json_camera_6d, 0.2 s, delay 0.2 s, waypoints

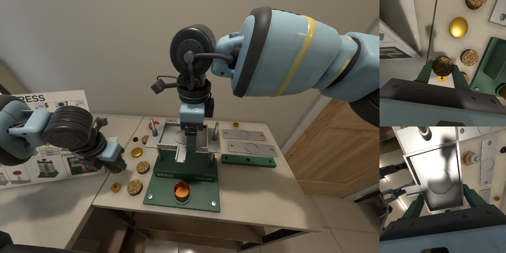R 9 25 355, 0 74 67, 10 -67 74, 90. L -255 134 435, 1 64 77, 100 7 -7, 46. Base. Head 5 42. Camera 451, 0 -74 -67
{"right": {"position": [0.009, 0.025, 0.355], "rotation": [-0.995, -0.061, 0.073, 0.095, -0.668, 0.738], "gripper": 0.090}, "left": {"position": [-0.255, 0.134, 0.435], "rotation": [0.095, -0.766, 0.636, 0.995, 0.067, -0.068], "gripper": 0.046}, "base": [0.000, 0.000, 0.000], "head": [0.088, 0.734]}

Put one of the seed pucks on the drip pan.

{"right": {"position": [0.009, 0.070, 0.395], "rotation": [-0.995, -0.070, 0.076, 0.103, -0.667, 0.738], "gripper": 0.070}, "left": {"position": [-0.255, 0.133, 0.435], "rotation": [0.094, -0.766, 0.635, 0.995, 0.066, -0.068], "gripper": 0.044}, "base": [0.000, 0.000, 0.000], "head": [0.088, 0.734]}
